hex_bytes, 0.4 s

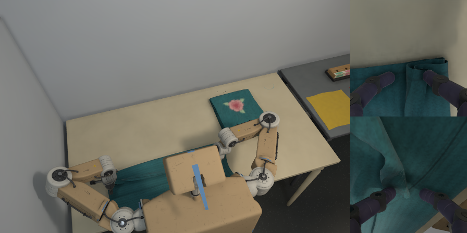R 117 1375 641, -33 93 -18, 56 3 -83, 30, tips 0 -25 146, 0 22 146. L -380 1380 602, -20 96 21, -27 -26 93, 36, tips 0 27 146, 0 -26 147. Base. Camera 1409, -2 80 60, 100 3 0

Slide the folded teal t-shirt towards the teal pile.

79588C73971484989B8A080077280180088D7FE82975A72190B7FD82799D8008498038007C27FB800800800
